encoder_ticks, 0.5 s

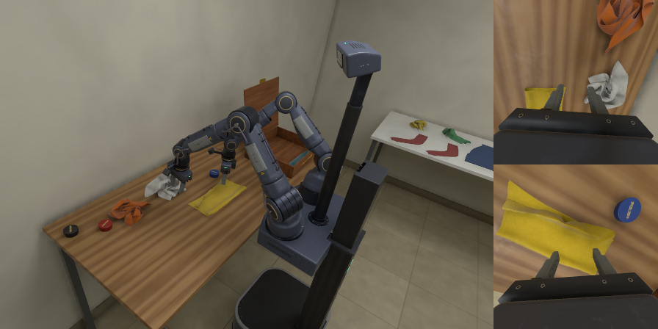R joints -30 54 -3 89 -25 45 15, 485 20 94, 7 0 -100, 53 -85 4, 65. L joints -19 41 -39 90 10 41 -107, 556 279 145, 19 0 -98, 98 1 19, 47. Torso joints 593. Base. Camera -261 1013 1006, 44 -71 -55, -80 -59 11
1708,2665,2017,3064,1761,2562,2216,65,1827,2519,1608,3067,2165,2516,833,47,593,0,0,2048

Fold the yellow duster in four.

1677,2721,1988,3027,1815,2557,2355,65,1856,2530,1616,3023,2166,2547,820,47,593,0,0,2048
